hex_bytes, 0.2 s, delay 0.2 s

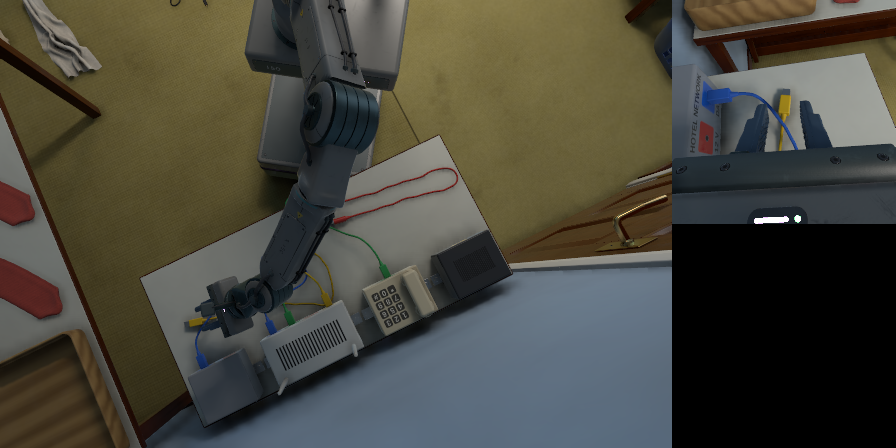R -287 1011 -84, -71 64 -28, -37 0 93, 33. Camera 1938, 0 99 12, 100 0 0

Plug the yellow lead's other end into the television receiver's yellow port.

7F77F885C79D7F984DB3A
